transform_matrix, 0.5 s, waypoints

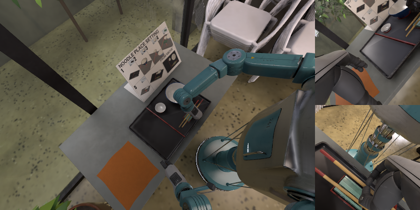R 421 -40 859, 18 -13 -97, -97 16 -20, 0, tips 18 38 105, 19 54 108, 7 45 63. L 385 291 955, 0 0 -100, -92 38 0, 96, tips 15 12 123, 21 -106 124, 4 -106 125. Base. Camera 417 288 1681, 24 -33 -91, -89 -46 -6
right matrix: -0.178 -0.967 0.184 0.421 -0.979 0.155 -0.132 -0.040 0.099 -0.204 -0.974 0.859; gripper: 0.000; thumb: 0.018 0.038 0.105; index: 0.019 0.054 0.108; middle: 0.007 0.045 0.063
left matrix: -0.384 -0.923 0.001 0.385 -0.923 0.384 0.001 0.291 -0.001 -0.001 -1.000 0.955; gripper: 0.096; thumb: 0.015 0.012 0.123; index: 0.021 -0.106 0.124; middle: 0.004 -0.106 0.125
base: 0.000 0.000 0.000

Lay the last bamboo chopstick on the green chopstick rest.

right matrix: -0.182 -0.966 0.185 0.421 -0.979 0.159 -0.130 -0.041 0.096 -0.205 -0.974 0.822; gripper: 0.001; thumb: 0.020 0.049 0.099; index: 0.022 0.041 0.098
left matrix: -0.385 -0.923 0.001 0.385 -0.923 0.385 0.000 0.290 0.000 0.000 -1.000 0.955
